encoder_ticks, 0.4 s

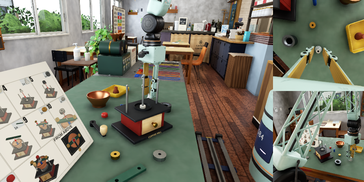R joints 24 38 124 0 18 -72, 600 -251 47, 0 0 -100, 75 -66 0, 42. Torso joints 145. Camera 503 674 380, 17 -93 -34, -98 -19 2
2318,2478,3462,2046,2251,1230,42,145

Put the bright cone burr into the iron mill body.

2318,2478,3461,2046,2253,1230,0,145
